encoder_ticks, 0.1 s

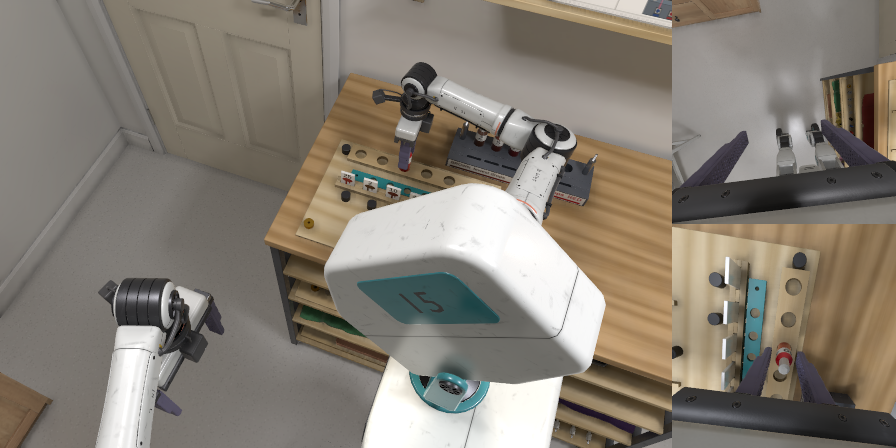R joints -47 72 48 90 -102 90 -14, 288 -626 66, 0 0 -100, 2 -100 0, 44. L joints 117 25 -94 94 -65 96 -111, 432 86 306, 0 0 -100, 0 -100 0, 128. Torso joints 390. Base. Camera 128 234 1172, 19 -47 -86, -93 -38 0
1514,2870,2594,3075,888,3072,1891,44,3381,2338,978,3115,1308,3141,783,128,390,0,0,2048

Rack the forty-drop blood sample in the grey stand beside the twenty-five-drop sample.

1515,2870,2594,3075,887,3072,1891,4,3381,2338,979,3114,1308,3141,783,128,390,0,0,2048
